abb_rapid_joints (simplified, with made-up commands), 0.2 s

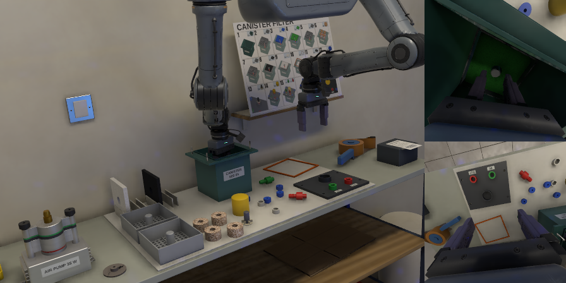R joints -41 5 -5 128 2 -86 5, 195 -230 238, 0 0 -100, 0 100 0, 94. L joints 6 2 -33 68 -13 -72 61, 382 56 94, 1 1 -100, -27 96 0, 38. Torso joints 733. Base. Camera -977 865 651, 84 -48 -27, -52 -85 -9
T_ROB_R: MoveAbsJ [-41.5,4.7,-5.2,127.8,1.6,-86.2,5.4], v10, fine, tool0;
T_ROB_R: g_MoveTo 94.0;
T_ROB_L: MoveAbsJ [6.3,1.5,-32.6,67.9,-13.3,-71.8,60.9], v10, fine, tool0;
T_ROB_L: g_MoveTo 37.7;
Set_torso [733.5];
Set_base [0.0,0.0,0.0];

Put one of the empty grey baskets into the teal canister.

T_ROB_L: MoveAbsJ [3.0,1.7,-29.5,79.5,-15.5,-81.0,60.5], v300, fine, tool0;
Set_base [-0.1,0.0,0.0];
